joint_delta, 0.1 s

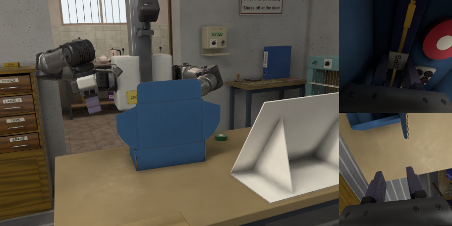R joints 111 36 -101 62 113 -95 -61, 641 -288 228, -1 17 -98, 100 -3 -2, 42. L joints 95 1 -109 59 102 -76 -36, 631 -32 19, 5 0 -100, -100 3 -5, 29. Torso joints 173. Base. Camera 1599 -323 431, -93 27 -24, 29 96 -3

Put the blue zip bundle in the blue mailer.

L501500501500500499500513
